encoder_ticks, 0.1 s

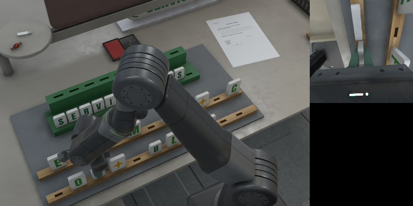R joints -53 47 97 0 36 -38, 380 324 62, 0 0 -100, 100 2 0, 11. Torso joints 438. Base. Camera -278 451 1223, 56 -28 -78, -45 -89 0
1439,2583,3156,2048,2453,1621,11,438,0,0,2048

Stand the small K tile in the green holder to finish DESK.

1442,2529,3152,2048,2510,1619,0,438,0,0,2048
